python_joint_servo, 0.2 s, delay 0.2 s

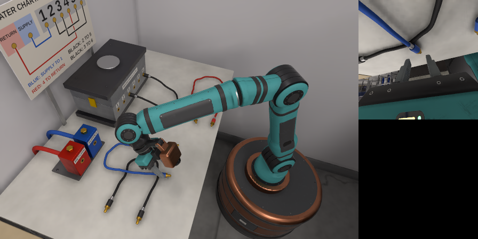R joints -8 18 87 21 104 -142, 707 172 51, -51 29 -81, -50 -87 0, 40. Camera 741 577 821, -12 -64 -76, -99 11 6
arm.servo_j([-0.141, 0.306, 1.524, 0.375, 1.808, -2.486])
arm.gripper.move(0.040)

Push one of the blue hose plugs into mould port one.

arm.servo_j([-0.117, 0.368, 1.528, 0.464, 1.901, -2.520])
